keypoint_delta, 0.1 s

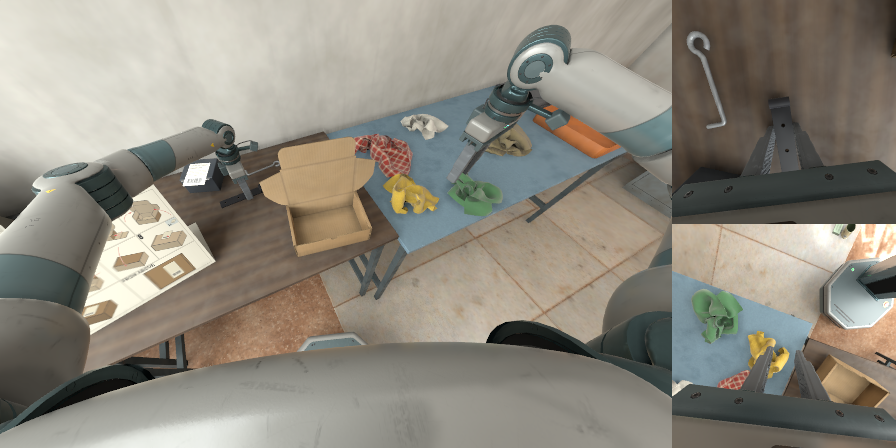R 319 415 428, -2 100 5, -80 2 -60, 40. L -344 666 577, 0 100 0, 49 0 -87, 34. Base. Head -6 57. Camera 678, 0 84 54, 100 0 0

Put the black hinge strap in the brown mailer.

R500500500 L500492498484499530516499471 B500500500
